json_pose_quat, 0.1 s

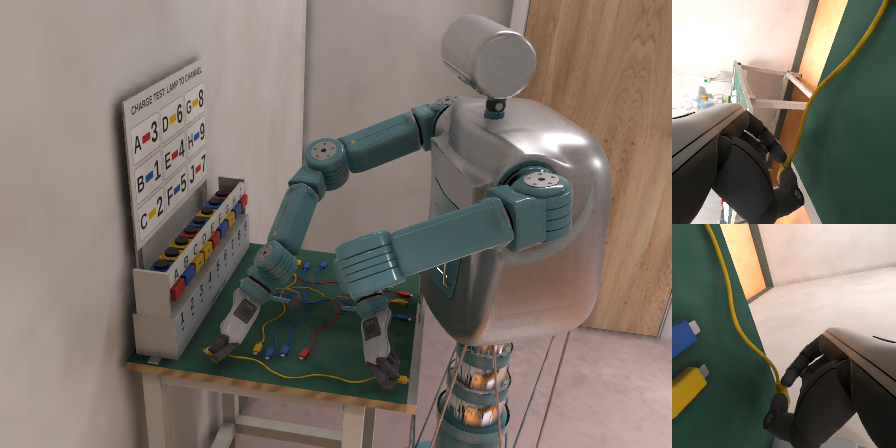R 606 62 24, 55 -18 -81, 31 95 0, 4, tips 18 33 106, 18 59 108, 6 45 62. L 254 180 23, -54 18 -82, -33 -95 1, 4, tips 17 -33 106, 18 -59 107, 7 -45 62. Base. Camera 572 1164 847, -16 -89 -43, -99 16 5
{"right": {"position": [0.606, 0.062, 0.024], "rotation": [0.301, 0.151, 0.940, -0.050], "gripper": 0.004, "thumb": [0.018, 0.033, 0.106], "index": [0.018, 0.059, 0.108], "middle": [0.006, 0.045, 0.062]}, "left": {"position": [0.254, 0.180, 0.023], "rotation": [0.046, -0.941, 0.159, 0.296], "gripper": 0.004, "thumb": [0.017, -0.033, 0.106], "index": [0.018, -0.059, 0.107], "middle": [0.007, -0.045, 0.062]}, "base": [0.000, 0.000, 0.000]}

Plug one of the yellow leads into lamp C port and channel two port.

{"right": {"position": [0.597, 0.053, 0.027], "gripper": 0.000, "thumb": [0.018, 0.040, 0.103], "index": [0.019, 0.052, 0.104], "middle": [0.006, 0.044, 0.063]}, "left": {"position": [0.264, 0.180, 0.026], "rotation": [0.057, -0.934, 0.193, 0.294], "gripper": 0.000, "thumb": [0.018, -0.040, 0.103], "index": [0.019, -0.054, 0.105]}}
